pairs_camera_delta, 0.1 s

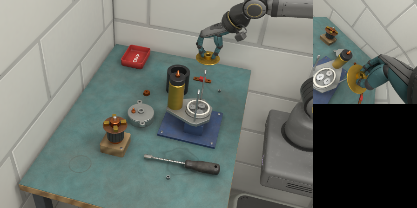R 158 -153 1178, -3 75 66, -91 -29 28, 18, tips 13 22 104, 18 53 105, 4 52 105. Base. Camera 901, 4 -75 -66

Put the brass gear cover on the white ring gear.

position x=-8 y=+15 z=-20 rotation rx=-0.7 ry=+9.5 rz=+8.9 grip=-15 thumb thumb_x=+2 thumb_y=+19 thumb_z=-6 index index_x=-1 index_y=-13 index_z=-5 middle middle_x=+0 middle_y=-5 middle_z=-2 | base forward=+0 left=+0 turn_left=+0.0
